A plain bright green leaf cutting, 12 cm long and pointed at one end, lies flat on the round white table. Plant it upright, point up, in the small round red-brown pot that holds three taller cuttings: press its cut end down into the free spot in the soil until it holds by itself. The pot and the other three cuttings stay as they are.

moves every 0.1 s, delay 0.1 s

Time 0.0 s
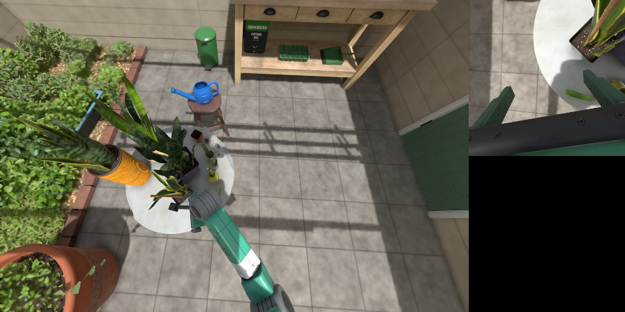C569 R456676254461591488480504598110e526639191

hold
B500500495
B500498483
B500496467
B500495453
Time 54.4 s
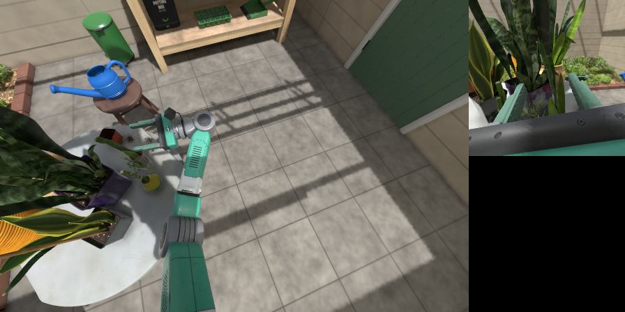C569 R418611311403494475477479595066e463619240

R490484498
R494490498
R496494499
hold
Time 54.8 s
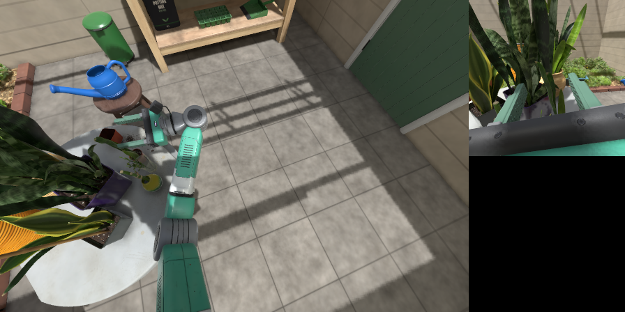C569 R413603310403494475477479595066e461618239

hold
hold
R495502501
R489503501
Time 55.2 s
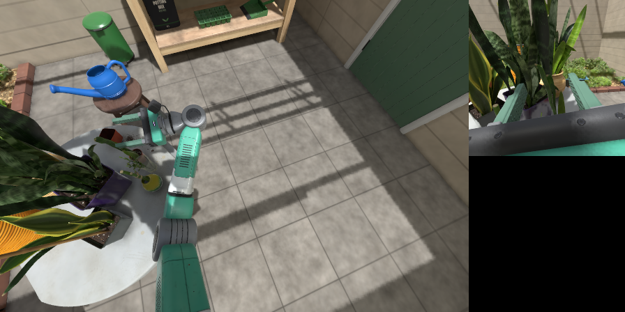C569 R412603310403494475477479595066e460618239

R483504502
R481505502
R482505502
R486504502500501500500
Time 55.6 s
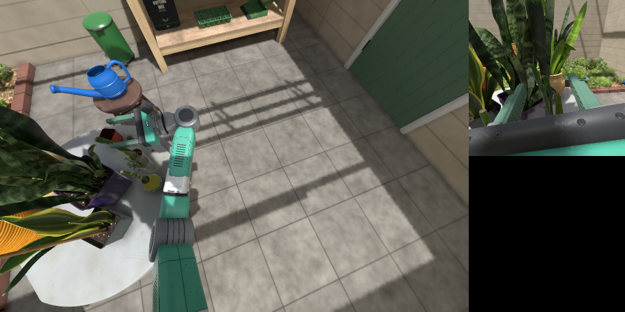C569 R405605311403493475477479595066e458617239

R490503501
R493502501
R494501502
R495500503
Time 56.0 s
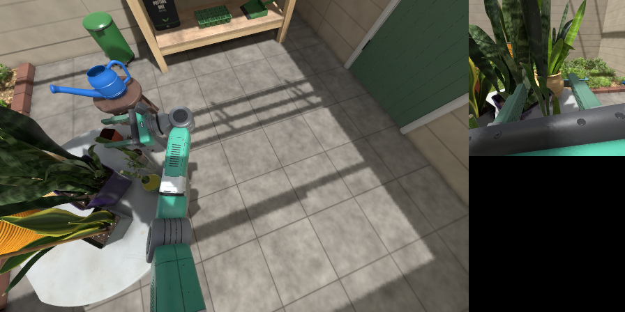C569 R401606311403493475477479595066e457616239

R496500503
R497500503
R497500502
R497500502
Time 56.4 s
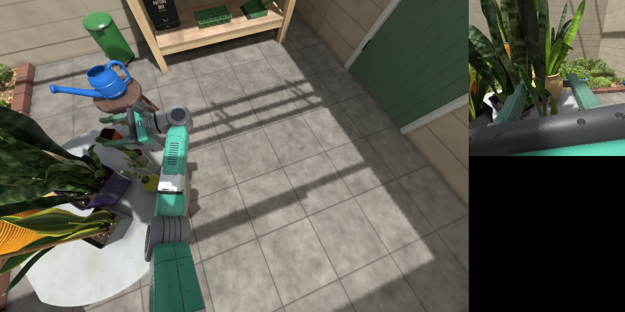C569 R400606312403493475477479595066e457615240

R497500502
R498500502
hold
hold
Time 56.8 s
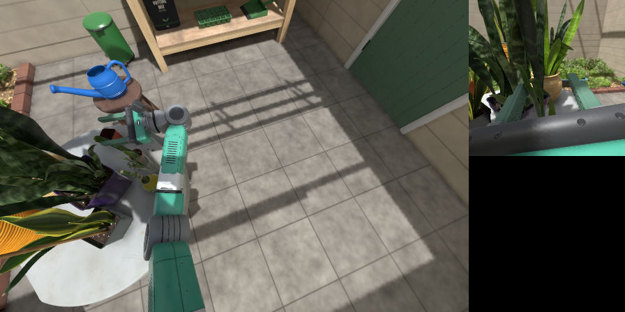C569 R398606313403493475477479595066e456614241

hold
R499500501
R498500501
R497500502
R497500502
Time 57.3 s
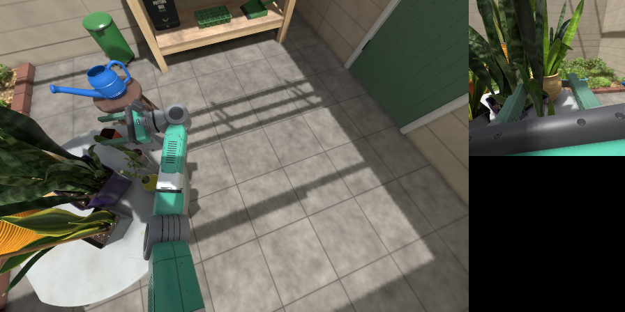C569 R398606313403493476477479595066e456614241

R498499502
R498499502
R498500502e503499503
R498500501
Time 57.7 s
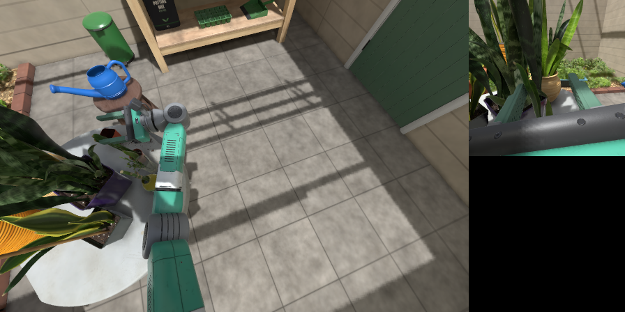C569 R397606314403493476477479595066e456613242

hold
R499500500
hold
hold
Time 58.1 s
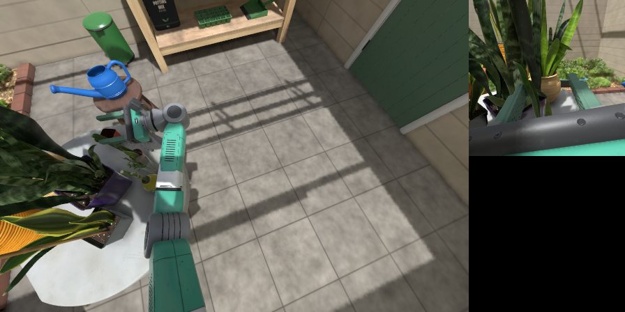C569 R396606314403493475477479595066e457613242

hold
R500500501500499500500
R499500501
R498500502
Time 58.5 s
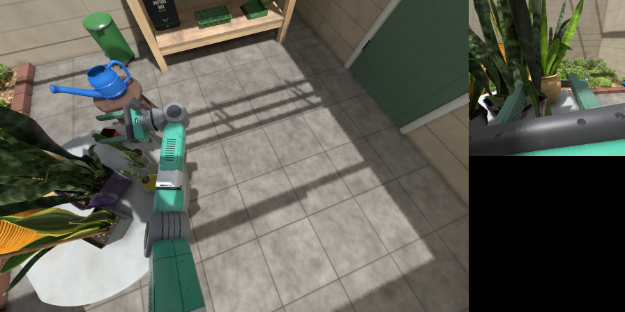C569 R396606315403493475477479595066e457612243

hold
hold
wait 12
R501500499
R502500498
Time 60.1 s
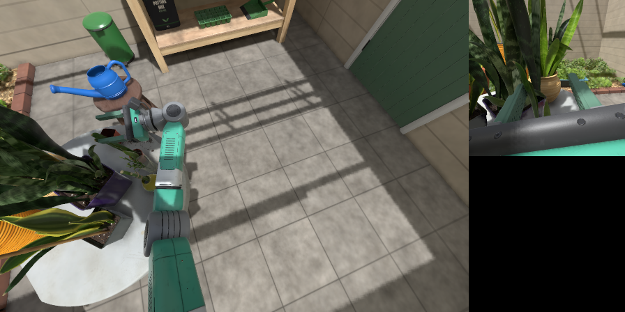C569 R396606315403493475477479595066e457612243

R503500497
R504500497
R504500497
R504500497
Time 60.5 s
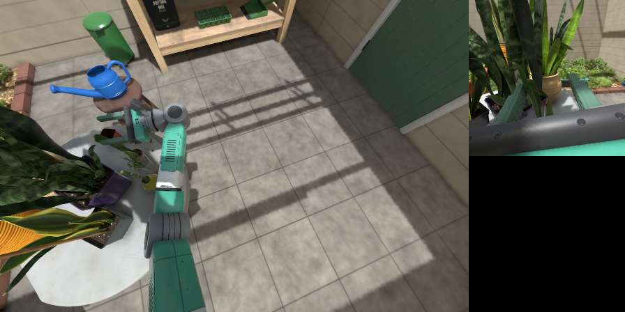C569 R397606314403494475477479595066e457613242

R504500497
R503500497
R503500498
R502500498
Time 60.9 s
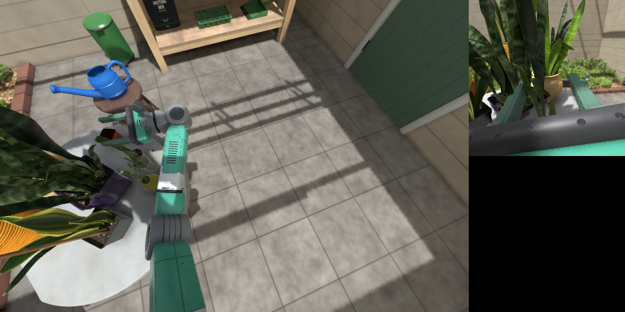C569 R399606313403493475477479595066e457614241

R502500498
R503500498
R503500498
R504500498
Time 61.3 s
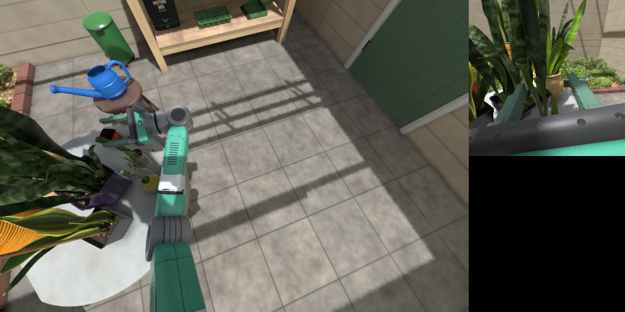C569 R400606312403493475477479595066e457615240

R506499498
R508498498
R511495499
R512493500
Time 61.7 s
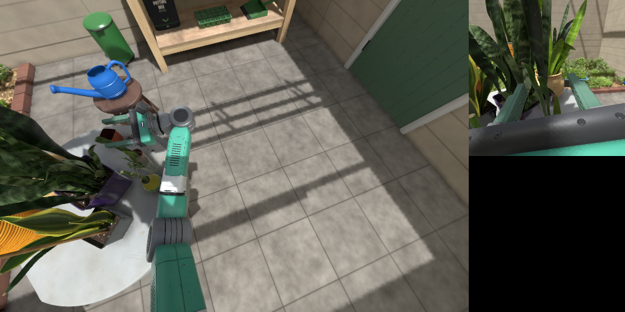C569 R402606311403494475477479595066e457616240

R510492500e504502501
R507492500500500500500
R505495500
R504496500
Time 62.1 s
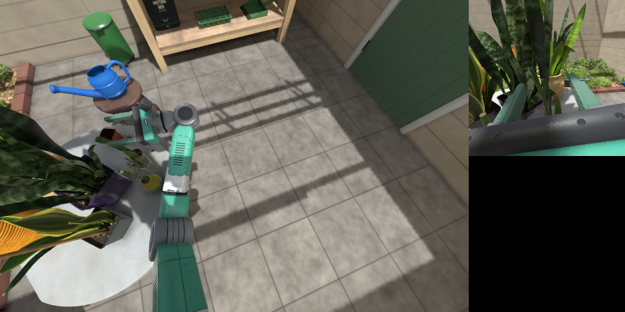C569 R407602311403494475477479595066e458616240

hold
hold
hold
R499500499498504499496
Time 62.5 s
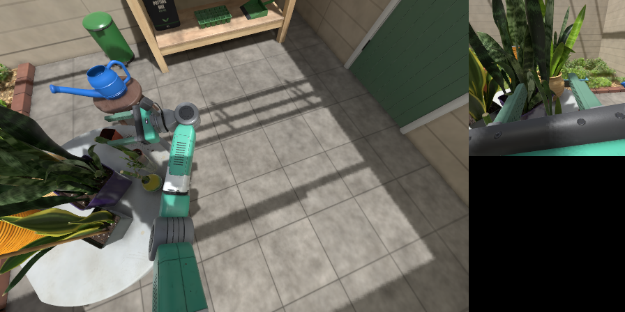C569 R407601311403494475477479595066e458616240

R499499497497508499490
R499500493496511499500
R499500493495513499494
R500500493495514499500
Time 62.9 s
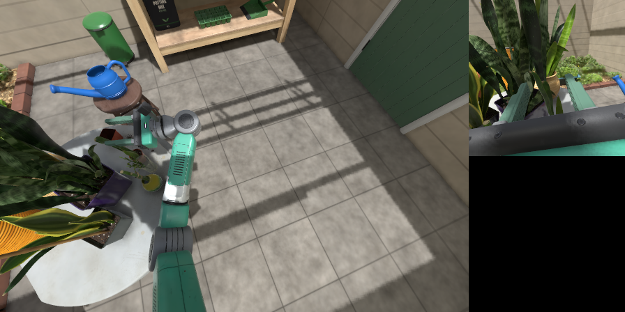C569 R407601309401494487488484598050e457620234

R500500493495515499494e505520468
R500500493494515499500e508520468
R500500493494514499494e509518469
R500499493495514499500e511516470
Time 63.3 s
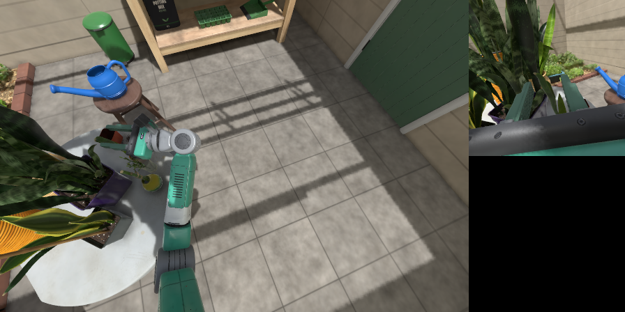C569 R407601306400497509510492599038e459629220

R500499493495514499496
R501500494496512499500
R501500495497510500500
R500500497498507500500
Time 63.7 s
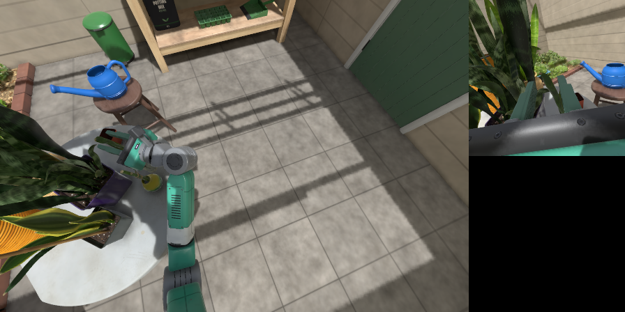C569 R407601304404499528528498596034e463635209

R500500498498505500500
hold
hold
R500500500
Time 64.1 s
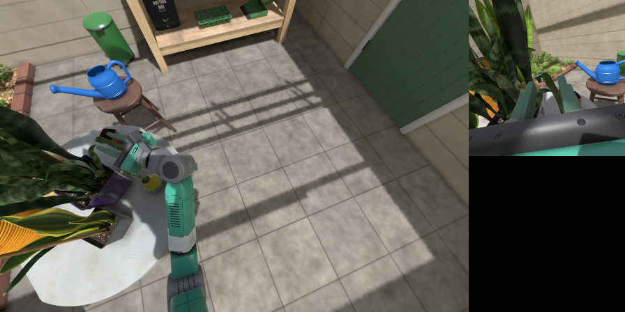C569 R407601303406500534534500594034e466637204

hold
hold
R498500501501500499500
R495500502502500499500
R492500503504500499500
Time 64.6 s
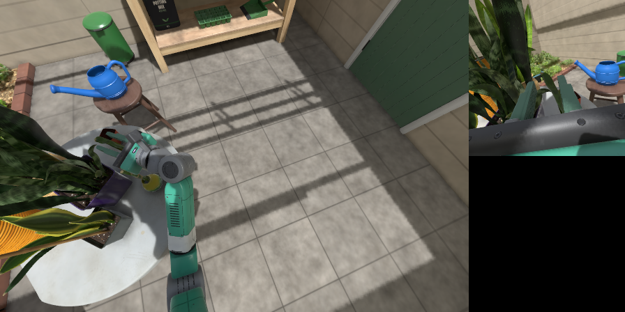C569 R407601303406500534534499594034e466637205

R491500503505500499500
R491501504505500498500
R492500504504500498500
R493500503504500499500
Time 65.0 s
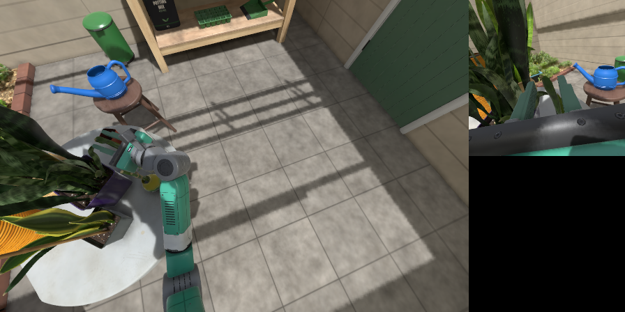C569 R403601305406500533533492594034e464636205

R494501502503501499500
R496501502502501499500
R497500501502500499500
R498499501
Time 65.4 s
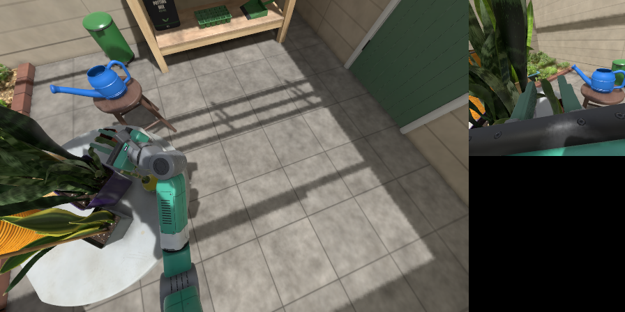C569 R401602306406500534534488593034e462635206

hold
R500500500
R500500500500500500497
hold
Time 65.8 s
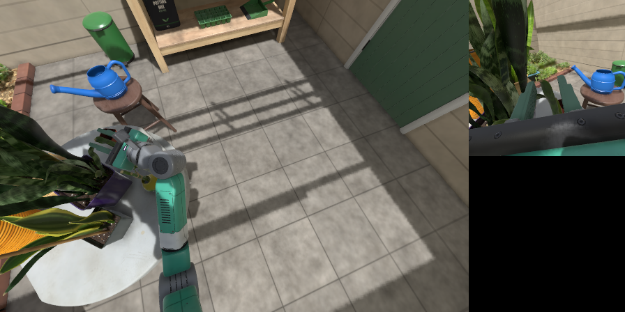C569 R401601306406500534534487593033e462635206

R500500500500500500497
hold
R500500500500500500497
Re503502501
